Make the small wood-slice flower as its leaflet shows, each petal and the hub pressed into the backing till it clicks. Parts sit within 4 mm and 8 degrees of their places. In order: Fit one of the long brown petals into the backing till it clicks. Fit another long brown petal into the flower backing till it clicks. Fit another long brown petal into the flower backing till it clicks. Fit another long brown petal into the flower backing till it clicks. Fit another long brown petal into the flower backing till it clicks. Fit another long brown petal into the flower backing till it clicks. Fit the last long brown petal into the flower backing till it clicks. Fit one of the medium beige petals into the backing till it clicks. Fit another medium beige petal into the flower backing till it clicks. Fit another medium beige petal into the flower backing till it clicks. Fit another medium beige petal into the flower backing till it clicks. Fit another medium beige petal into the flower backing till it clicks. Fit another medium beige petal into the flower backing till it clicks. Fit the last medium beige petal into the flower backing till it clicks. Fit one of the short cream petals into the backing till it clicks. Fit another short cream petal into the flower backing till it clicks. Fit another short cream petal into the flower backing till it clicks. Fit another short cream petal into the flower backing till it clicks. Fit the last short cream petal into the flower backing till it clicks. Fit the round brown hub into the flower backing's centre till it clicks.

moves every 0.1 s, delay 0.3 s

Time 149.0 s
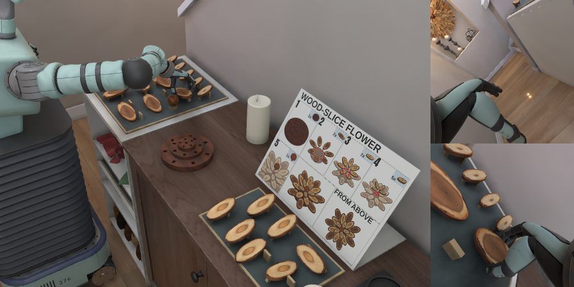C538 R468736635514598490580495559048t513509604i518569605m503568605e442670554 L289750724501600500415500448081t513510603i518411604m503410605e226707654

R507470482502512504500
R510482477503515504500
R511494475504517504500
R511499474504517504500
R510499475504517504500
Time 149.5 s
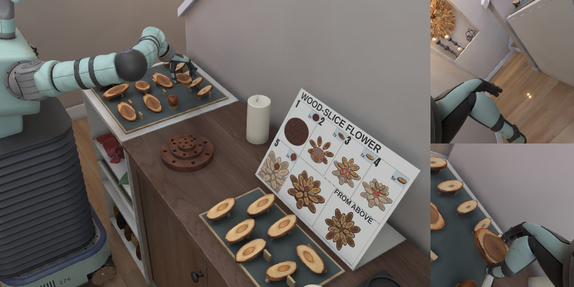C538 R471720628508599491589497545047t513508604i517568605m503568605e439661548 L288750724501600500415501448081t513510603i518411604m503410605e226707654

R510498475504517503500
R510498474504517503500
R510499474505517503500
R511499474505517502500
R510498474505517502500
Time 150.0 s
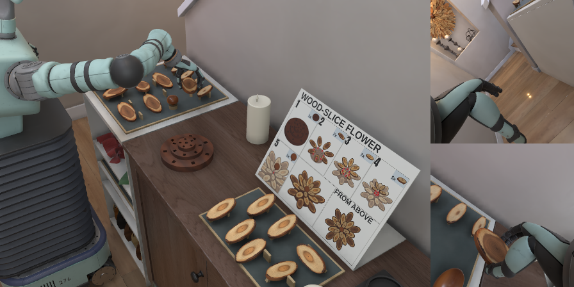C538 R476720614499600499599501514047t513508604i517568605m503568605e437662539 L289750724501600500415501448081t513510603i518411604m503410605e226707654

R510498475505517502500
R510499475505517501500
R510499474505517501500
R509498475505516500500
R509498475505516500500
